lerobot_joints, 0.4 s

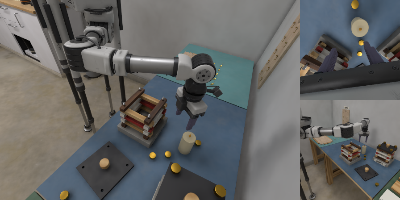R joints 42 98 -88 84 -82 93 -28, 817 5 179, -1 0 -100, 94 -33 -1, 66. Torso joints 653. Base. Camera 985 -347 613, -52 51 -69, 66 75 6
{"j1.pos": 41.7, "j2.pos": 97.6, "j3.pos": -88.3, "j4.pos": 83.7, "j5.pos": -82.1, "j6.pos": 92.8, "j7.pos": -28.4, "grip.pos": 60, "t1.pos": 653.1, "forward.pos": 0.0, "left.pos": 0.0, "turn_left.pos": 0.0}

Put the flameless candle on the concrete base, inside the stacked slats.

{"j1.pos": 35.4, "j2.pos": 94.2, "j3.pos": -91.8, "j4.pos": 73.6, "j5.pos": -85.2, "j6.pos": 89.2, "j7.pos": -24.7, "grip.pos": 60, "t1.pos": 653.1, "forward.pos": -0.2, "left.pos": 0.1, "turn_left.pos": 0.0}
